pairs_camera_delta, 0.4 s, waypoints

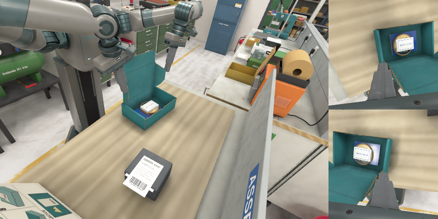R -158 -81 671, 4 62 79, -63 62 -45, 0. L 14 -204 850, -28 85 46, -57 24 -78, 0. Base. Camera 584, 12 -76 -64

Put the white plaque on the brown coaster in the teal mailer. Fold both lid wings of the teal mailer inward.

R: position x=+25 y=-15 z=+23 rotation rx=+0.3 ry=+0.4 rz=+0.1 | L: position x=-21 y=+17 z=-24 rotation rx=-0.4 ry=+0.3 rz=+0.3 | base forward=-1 left=+0 turn_left=+0.0
